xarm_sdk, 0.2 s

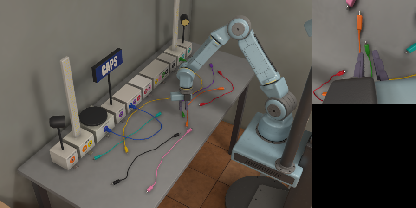R 483 133 54, -14 19 -97, 77 64 1, 19. Base. Camera -167 1444 1286, 41 -65 -64, -84 -54 1
arm.set_servo_cartesian([482.9, 133.3, 53.7, 179.2, -13.7, 130.1])
arm.set_gripper_position(220)
base.move(0.0, 0.0, 0.0)

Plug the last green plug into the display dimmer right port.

arm.set_servo_cartesian([483.3, 132.8, 50.7, 179.2, -13.6, 130.1])
base.move(0.1, -0.1, 0.0)
